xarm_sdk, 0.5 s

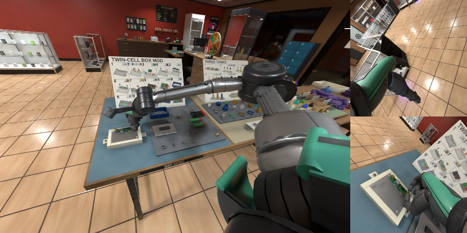R 534 -194 36, 5 1 -100, 100 -4 5, 2, tips 20 35 105, 19 59 107, 6 44 73, -10 40 65, -22 40 59. L 477 360 297, 0 0 -100, -85 -53 0, 96, tips 15 12 123, 21 -106 124, 4 -106 125, -13 -107 122, -28 -104 102. Base. Head -40 30. Camera 130 -58 400, 59 -56 -59, -64 -76 9
right.set_servo_cartesian([534.1, -193.8, 36.4, 176.9, -0.5, 87.7])
right.set_gripper_position(15)
right.move_thumb(20.1, 34.5, 105.3)
right.move_index(18.5, 58.9, 106.9)
right.move_middle(6.3, 43.5, 73.0)
right.move_ring(-9.6, 40.0, 65.2)
right.move_little(-21.5, 39.8, 59.0)
left.set_servo_cartesian([477.1, 359.5, 297.4, -179.9, -0.1, -58.0])
left.set_gripper_position(850)
left.move_thumb(15.1, 12.0, 123.1)
left.move_index(21.1, -105.7, 124.2)
left.move_middle(4.0, -106.2, 125.3)
left.move_ring(-12.5, -106.9, 121.5)
left.move_little(-28.1, -104.4, 102.2)
base.move(0.0, 0.0, 0.0)
head.move(-40.3, 29.9)

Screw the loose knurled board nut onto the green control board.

right.set_servo_cartesian([534.4, -193.9, 36.7, 176.9, -0.4, 87.7])
right.set_gripper_position(4)
right.move_thumb(8.7, 36.7, 105.4)
right.move_index(26.5, 54.9, 107.1)
right.move_middle(6.3, 43.5, 73.1)
right.move_ring(-9.6, 40.0, 65.4)
right.move_little(-21.4, 39.8, 59.0)
left.set_servo_cartesian([477.3, 359.6, 297.5, -179.9, -0.1, -58.0])
